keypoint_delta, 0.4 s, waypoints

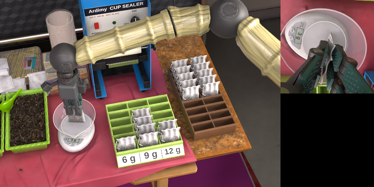R -241 1167 983, 0 100 1, 7 -1 100, 10. Base. Camera 1274, -2 74 67, 100 2 0

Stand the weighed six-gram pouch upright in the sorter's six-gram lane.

R501500499499500485502500516 B500501500
